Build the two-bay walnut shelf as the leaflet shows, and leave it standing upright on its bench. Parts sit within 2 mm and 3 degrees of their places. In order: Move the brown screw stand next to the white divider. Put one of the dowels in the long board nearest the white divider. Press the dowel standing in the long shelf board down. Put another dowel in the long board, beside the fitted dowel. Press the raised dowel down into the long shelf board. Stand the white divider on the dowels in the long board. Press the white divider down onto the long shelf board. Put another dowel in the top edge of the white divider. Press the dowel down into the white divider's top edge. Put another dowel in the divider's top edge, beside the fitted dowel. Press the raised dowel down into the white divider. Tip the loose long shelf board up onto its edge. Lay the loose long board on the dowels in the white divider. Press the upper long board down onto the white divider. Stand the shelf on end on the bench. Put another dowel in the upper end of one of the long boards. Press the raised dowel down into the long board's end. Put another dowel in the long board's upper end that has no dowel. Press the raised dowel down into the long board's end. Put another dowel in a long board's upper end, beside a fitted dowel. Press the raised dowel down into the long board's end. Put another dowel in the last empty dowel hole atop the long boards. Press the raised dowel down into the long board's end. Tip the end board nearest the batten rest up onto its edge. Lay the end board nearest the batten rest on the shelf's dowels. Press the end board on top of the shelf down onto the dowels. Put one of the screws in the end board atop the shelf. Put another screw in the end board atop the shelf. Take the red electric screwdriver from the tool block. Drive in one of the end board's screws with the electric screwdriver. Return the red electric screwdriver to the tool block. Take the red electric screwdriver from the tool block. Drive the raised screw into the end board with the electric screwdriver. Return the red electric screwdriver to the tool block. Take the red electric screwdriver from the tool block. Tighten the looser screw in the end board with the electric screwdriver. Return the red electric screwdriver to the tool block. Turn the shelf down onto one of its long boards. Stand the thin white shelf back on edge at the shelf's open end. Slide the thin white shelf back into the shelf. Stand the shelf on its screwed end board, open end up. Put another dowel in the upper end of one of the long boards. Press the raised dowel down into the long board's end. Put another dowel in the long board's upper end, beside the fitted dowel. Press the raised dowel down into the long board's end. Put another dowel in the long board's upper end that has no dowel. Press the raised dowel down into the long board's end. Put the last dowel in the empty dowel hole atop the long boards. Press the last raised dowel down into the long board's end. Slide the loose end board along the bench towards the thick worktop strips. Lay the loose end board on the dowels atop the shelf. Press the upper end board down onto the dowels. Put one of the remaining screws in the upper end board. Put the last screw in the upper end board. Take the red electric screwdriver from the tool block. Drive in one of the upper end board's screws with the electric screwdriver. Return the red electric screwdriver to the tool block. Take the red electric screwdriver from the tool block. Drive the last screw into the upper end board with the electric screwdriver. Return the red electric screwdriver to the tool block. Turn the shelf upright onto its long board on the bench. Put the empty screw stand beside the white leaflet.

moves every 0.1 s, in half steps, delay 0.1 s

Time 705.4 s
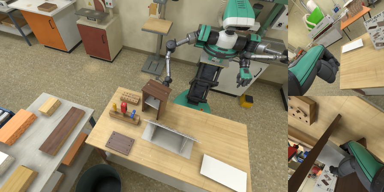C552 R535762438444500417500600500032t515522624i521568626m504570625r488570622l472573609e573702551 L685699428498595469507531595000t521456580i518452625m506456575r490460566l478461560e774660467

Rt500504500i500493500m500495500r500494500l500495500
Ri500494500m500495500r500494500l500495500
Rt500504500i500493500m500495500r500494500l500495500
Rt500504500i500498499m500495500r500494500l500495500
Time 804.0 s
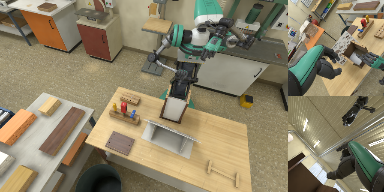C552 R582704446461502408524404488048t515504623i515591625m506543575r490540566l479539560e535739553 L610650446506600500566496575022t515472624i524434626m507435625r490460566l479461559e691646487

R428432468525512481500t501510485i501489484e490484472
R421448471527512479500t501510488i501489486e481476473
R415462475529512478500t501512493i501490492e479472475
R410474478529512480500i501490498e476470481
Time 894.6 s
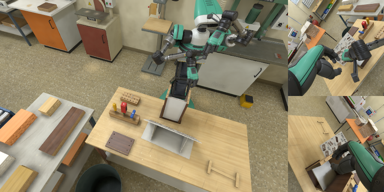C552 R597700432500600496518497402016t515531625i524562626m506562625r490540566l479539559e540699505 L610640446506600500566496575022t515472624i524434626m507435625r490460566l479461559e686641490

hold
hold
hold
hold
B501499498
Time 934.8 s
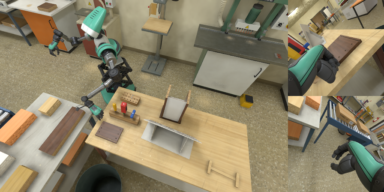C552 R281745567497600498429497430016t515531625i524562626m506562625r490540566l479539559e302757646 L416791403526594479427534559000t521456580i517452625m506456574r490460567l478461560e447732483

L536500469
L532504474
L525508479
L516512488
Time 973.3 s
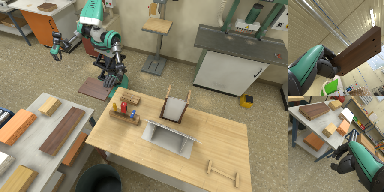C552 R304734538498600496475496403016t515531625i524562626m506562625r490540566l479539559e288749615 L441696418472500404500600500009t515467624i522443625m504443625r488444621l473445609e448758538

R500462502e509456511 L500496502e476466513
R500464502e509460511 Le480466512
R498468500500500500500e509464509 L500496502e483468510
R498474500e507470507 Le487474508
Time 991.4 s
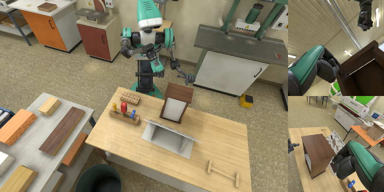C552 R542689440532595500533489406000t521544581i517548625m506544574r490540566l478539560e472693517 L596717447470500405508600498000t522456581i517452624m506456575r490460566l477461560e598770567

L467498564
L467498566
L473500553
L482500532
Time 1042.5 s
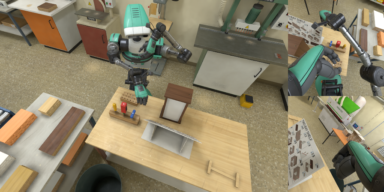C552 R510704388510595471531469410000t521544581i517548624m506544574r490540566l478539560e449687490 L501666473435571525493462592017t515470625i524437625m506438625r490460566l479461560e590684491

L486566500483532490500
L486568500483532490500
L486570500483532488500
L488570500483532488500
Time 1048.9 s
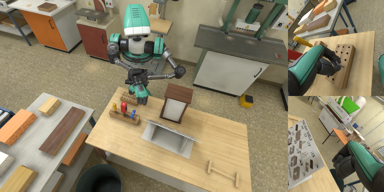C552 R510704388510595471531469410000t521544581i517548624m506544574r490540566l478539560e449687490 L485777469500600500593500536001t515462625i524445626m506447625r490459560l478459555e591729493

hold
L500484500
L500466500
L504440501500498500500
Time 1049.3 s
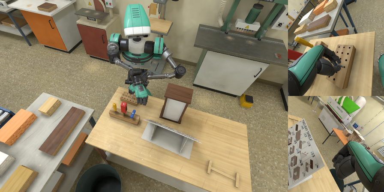C552 R510704388510595471531469410000t521544581i517548624m506544574r490540566l478539560e449687490 L485774468500600500593500536001t515462625i524445626m506447625r490459560l478459555e591728493

L508416499500496500500
L516400498500492498500
L523392495500490498500
L527388494500488500500
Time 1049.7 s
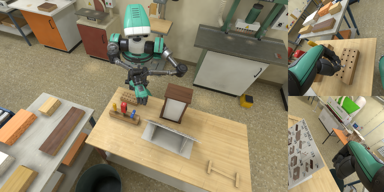C552 R510704388510595471531469410000t521544581i517548624m506544574r490540566l478539560e449687490 L488754468500600500591500541001t515462625i524445626m506447625r490459560l478459555e593720491

L527388492500486500500
L527388494500486498500
L527388494500488498500
L527388492500488498500e499446496
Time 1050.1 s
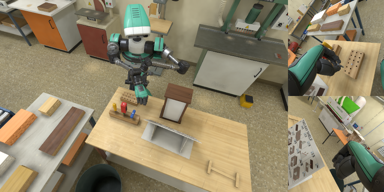C552 R510704388510595471531469410000t521544581i517548624m506544574r490540566l478539560e449687490 L494730466500600499587500550001t515462625i524445626m506447625r490459560l478459555e594710491

L530388490502486500500t501494498m500501500
L536390491502484500500
L542394487500484498500
L555402481500482498500
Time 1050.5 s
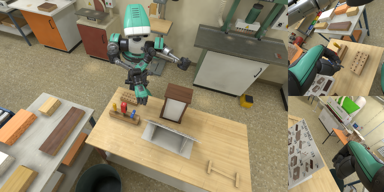C552 R510704388510595471531469410000t521544581i517548624m506544574r490540566l478539560e449687490 L502706464500600500581500559001t515462624i524445626m506447626r490459560l478459555e594700491

L568414477500480500500
L585436471500476500500
L599458467500472498500
L606478464500472498500t500499500m500502499
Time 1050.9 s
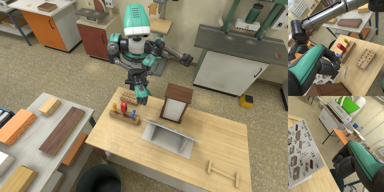C552 R510704388510595471531469410000t521544581i517548624m506544574r490540566l478539560e449687490 L519692458500600500569500572000t516458623i523447625m506448625r490459560l478459555e600696497

L608490462498472498500e544502550
L606498458500470498500e540504550
L603498453500470500500
L596500442500470500500t500498499
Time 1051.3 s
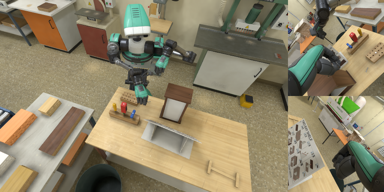C552 R510704389510595471531469410000t521544581i517548624m506544574r490540566l478539560e449687491 L542691450499600501552500585000t516458624i523447625m506449625r490459560l478459555e608697507

L590502431498472498500
L572508427500474498500
L550518430500478498500
L524534455498486498500
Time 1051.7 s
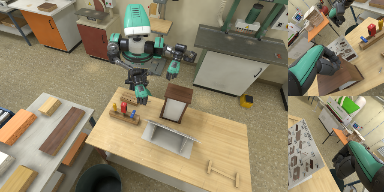C552 R510704388510595471531469410000t521544581i517548624m506544574r490540566l478539560e449687490 L558693435500600501535499594000t516458623i523447625m506449625r490459560l478459555e608698507

L508544483
L500532498498498500500
hold
hold
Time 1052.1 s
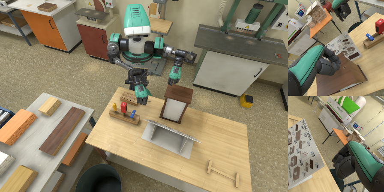C552 R510704389510595471531469410000t521544581i517548624m506544574r490540566l478539560e449687490 L559699433500600500532500595000t516458623i523447625m506449625r490459560l478459555e610700509

hold
hold
hold
B499502500
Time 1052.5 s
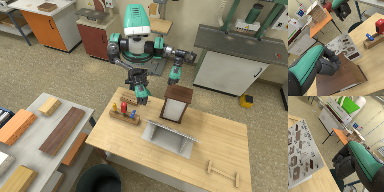C552 R510704388510595471531469410000t521544581i517548624m506544574r490540566l478539560e449687490 L559699433500600500532500595000t516458623i523447625m506449625r490459560l478459555e610700509

B496509500
B491518500
B487527500
B484533501
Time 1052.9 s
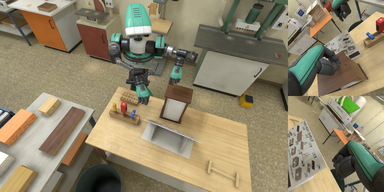C552 R516704391510595471531469410000t521544581i517548624m506544574r490540566l478539560e456687493 L565699435501600500532500595000t516458623i523447625m506449625r490459560l478459555e617700511

B482537501
B481537500
B483534500
B486529500
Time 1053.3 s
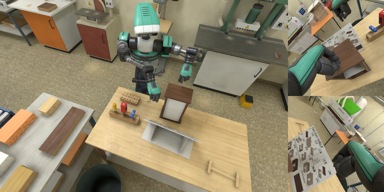C552 R535704397510595471531469410000t521544581i517548624m506544574r490540566l478539560e472687499 L583699441500600500532500595000t516458623i523447625m506449625r490459560l478459555e633700517

B490522500
B494512500
hold
hold
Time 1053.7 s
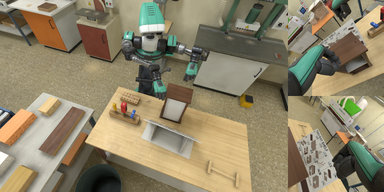C552 R541704399510595471531469410000t521544581i517548624m506544574r490540566l478539560e478687501 L590699443500600500532500595000t516458623i523447625m506449625r490459560l478459555e640700520

hold
hold
hold
Ri500501500
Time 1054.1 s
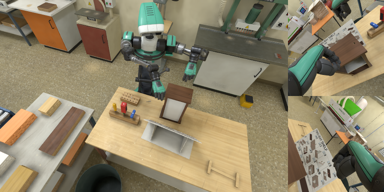C552 R540704399510595471531469410000t521544581i517548624m506544574r490540566l478539560e478687501 L589699443500600500532500595000t516458623i523447625m506449625r490459560l478459555e639700519

Rt500500507i499509502
Rt498491529i498523504
Rt496467542i498542502
Rt495449534i499548498l501500500
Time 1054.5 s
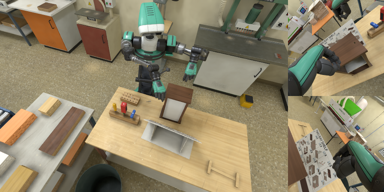C552 R540704399510595471531469410007t519536609i515571628m506544574r490540566l478539560e478687501 L588699443500600500532500595000t516458623i523447625m506449625r490459560l478459555e639700520

Rt496456515i500532496
Rt498473500i500517496
Rt499489497
hold
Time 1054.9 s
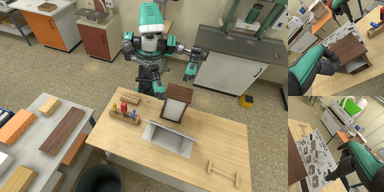C552 R540704399510595471531469410069t515490624i515604624m506544574r490540566l478539560e478687501 L589699443500600500532500595000t516458623i523447625m506449625r490459560l478459555e639700520

Ri500501500
Rt500499500
hold
hold
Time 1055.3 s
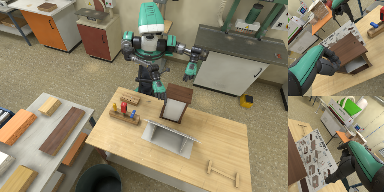C552 R540704399510595471531469410072t515487623i515606624m506544574r490540566l478539560e478687501 L589699443500600500532500595000t516458623i523447625m506449625r490459560l478459555e639700519

R495498526501502506500t500508502i500497501
R491498555502504514500t500512502i500492502
R485498581503506521500i500489502
R483500599505508525500t500509499i500488500
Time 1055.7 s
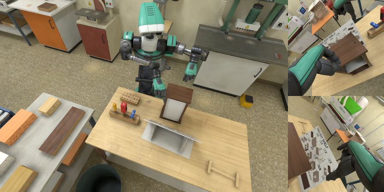C552 R538704409501596472531473409057t515498625i515598626m506544574r490540566l478539560e469684501 L589699443500600500532500595000t516458623i523447625m506449625r490459560l478459555e639700520

R482500609505508527500t500508494i500489494e448464513
R481500610505508527500t500509490i500490489e461456517
R482500609506508527500t501512483i501489483
R482504607506508527500t501510487i501490488
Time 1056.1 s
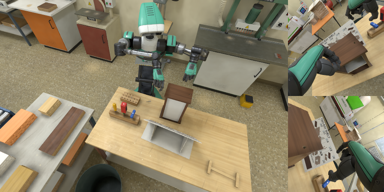C552 R534704431482595474530480407037t516511615i515581614m506544574r490540566l478539560e459676504 L589699443500600500532500595000t516458623i523447625m506449625r490459560l478459555e639700519

R485524601506508527500t501512491i501490493
R486548591506508527500t501510497i501490498
R489572571507508523500t501511499i501489500e504498501
R493590552506506519500t501509500i501495500e509508495
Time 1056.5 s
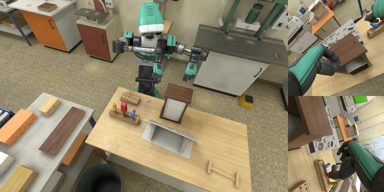C552 R530713450464591479528489405017t517524606i517568608m506544574r490540566l478539560e457674505 L589699443500600500532500595000t516458623i523447625m506449625r490459560l478459555e639700519

R496604534504504515500i501495500
R497608522502504512500t499497500i500499499
R498610514502504512500t499493499i500496499m500500498r500500498l500501498
R500610512502504512500t500499500i500499500m500500501r501500500l501500500e532538484
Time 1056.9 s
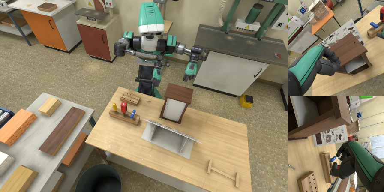C552 R529736456454587481526493404013t517526606i518564607m506544573r490540566l478539559e461681502 L589699443500600500532500595000t516458623i523447625m506449625r490459560l478459555e639700519

R501610510503504510500t501503500m500500501r500500501e532536486
R501608510503502510500r500500501
R499610510503502510500t500501500e526564485
R499608510501502510500t500500499i500498499m500500498r500500499l500501499e522592485
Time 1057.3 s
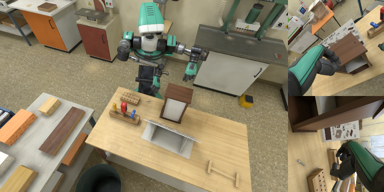C552 R529759458447583484524497403010t517529606i518564608m506544574r490540566l479539560e468691499 L589699443500600500532500595000t516458623i523447625m506449625r490459560l478459555e639700520

R499608510501504510500t500501500i500500501m499500500r499500500l500501500e515614490
R500606512501502510500i500499500m500500499r500500499e512618500
R501592508501502508500t500502500i500499500m500500499r500500498l500500499e511604508
R501580506t500501500i500501500m500500501r500500501l500499500e506588513
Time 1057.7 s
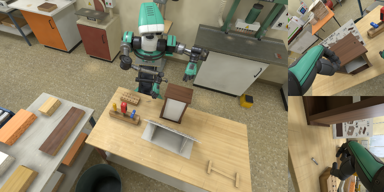C552 R529781460441579487522500402009t517530606i518563608m506544573r490540565l479540559e471714498 L589699443500600500532500595000t516458623i523447625m506449625r490459560l478459555e639700519

R499566504500500502500i500501500r500500501e502572514
R498550502e500556514
R498530502e499532508
Re500510502
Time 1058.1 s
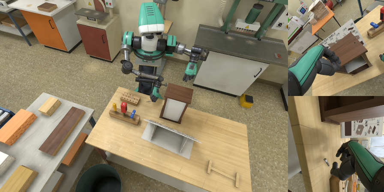C552 R529792460440579487522500402008t517530606i518564608m506543574r490540566l478539559e471726501 L589699443500600500532500595000t516458623i523447625m506449625r490459560l478459555e639700520

hold
hold
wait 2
R500496500
hold
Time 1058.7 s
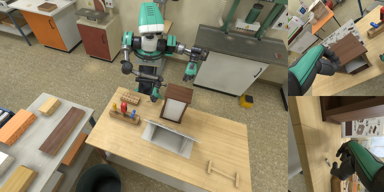C552 R529792460440579486522500402008t517530606i518564608m506543574r490540566l478539559e471726501 L589699443500600500532500595000t516458623i523447625m506449625r490459560l478459555e639700519

hold
hold
R494514501500504500500e499522508
R488530502500510500500e498542514
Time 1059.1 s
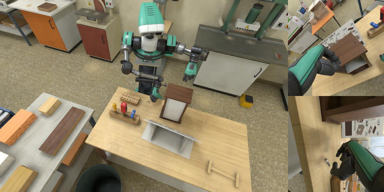C552 R528793460440579487521500402008t517530606i518564608m506543574r490540566l478539559e471728501 L589699443500600500532500595000t516458623i523447625m506449625r490459560l478459555e639700520

R485538504500510500500e500548518
R490534503500508500500e500544518
R494526501e502534514
R496522501500502500500e503524510
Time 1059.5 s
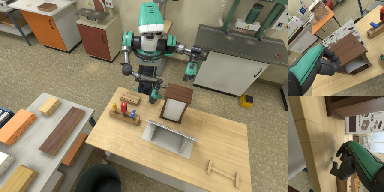C552 R526800461439579491515500401008t517530606i518564608m506543574r490540566l478539559e471737505 L589699443500600500532500595000t516458623i523447625m506449625r490459560l478459555e639700520

R498512500e501512506
hold
hold
hold
Rt500503500i500498500
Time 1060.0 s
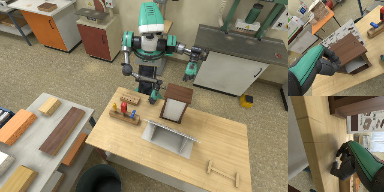C552 R526801461439579491514500401008t517530606i518564607m506543574r490540566l478539559e471738506 L589699443500600500532500595000t516458623i523447625m506449625r490459560l478459555e639700520

Rt500505500i500496500
hold
Ri500496500
Ri500496500
Rt500501500i500496500
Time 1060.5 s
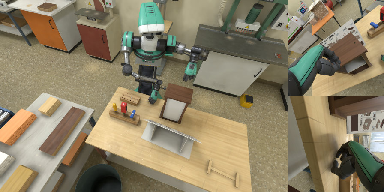C552 R526801461439579491514500401001t517535606i518560607m506543574r490540566l478539559e471738506 L589699443500600500532500595000t516458623i523447625m506449625r490459560l478459555e639700520

Rt500502500i500496500
Ri500496500
Rt500503500i500496500
Ri500496500
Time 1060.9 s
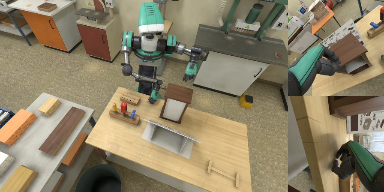C552 R526801461439579491514500401000t517537606i519556607m506543574r490540566l478539559e471738506 L589699443500600500532500595000t516458623i523447625m506449625r490459560l478459555e639700520

Ri500496500
Rt500499499i500499499
Rt501501498i501497498m500500497r500500497l501501498
Rt501502498
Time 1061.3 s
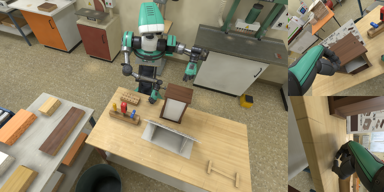C552 R526801461439579491514500401000t517537606i519555607m506543574r490540565l479539559e471738506 L589699443500600500532500595000t516458623i523447625m506449625r490459560l478459555e639700520

Rt501503498m500500497r500500497l501500497
Rm500500497r500500497l500500498
Rm500500497l500500498
Rt500503499m500500497r500500497l500500498
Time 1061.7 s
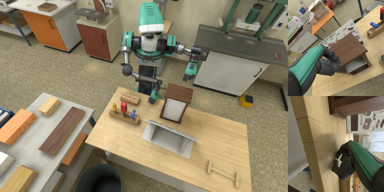C552 R526801461439579491514500401000t518537605i519555607m506544569r490540561l479539556e471738506 L589699443500600500532500595000t516458623i523447625m506449625r490459560l478459555e639700520

Rm500500497r500500497l501501498
Rm500500497l501501498
R502494502
R502486502m500501498r500501499l500501499e498506502
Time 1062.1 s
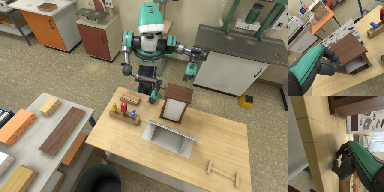C552 R526801461439579491514500401000t517538606i519555607m506544566r490540559l479540553e471738506 L589699443500600500532500595000t516458623i523447625m506449625r490459560l478459555e639700520

R500480500t501502499e496510503
R498480500t501501500i500498500m500501500r500502500e496508503
R500480500m500500502l500500501e496506503
R500482500r500500501e497506504
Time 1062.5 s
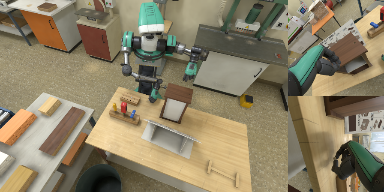C552 R526797461439579491515500401000t518538606i519554607m506545565r490542559l479541553e469740507 L589699443500600500532500595000t516458623i523447625m506449625r490459560l478459555e639700520

Rt500501500i500499500m500499502r500500501l500499502
R500496500i500499500r500500501
Rt499503501i500498501m500499508r500499507l500498506
Rt499504501m500500507
